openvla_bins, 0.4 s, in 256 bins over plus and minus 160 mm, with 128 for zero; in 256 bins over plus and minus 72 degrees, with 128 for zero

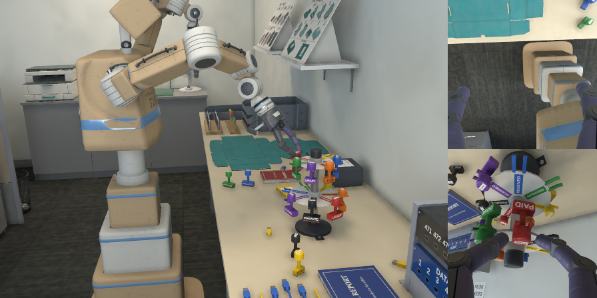R 216 7 1300, 57 82 -3, 44 -27 86, 32, tips 0 -25 146, 0 24 147. L -117 -320 1802, 2 96 30, 9 29 -95, 126, tips 0 75 146, 0 -74 147. Base. Camera 635, -3 -96 -29

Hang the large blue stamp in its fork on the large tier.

109 118 153 128 116 126 74 128 126 128 128 130 128 128 128 128 128 128 128 255 128 128 128 128 128 128 128 128 128
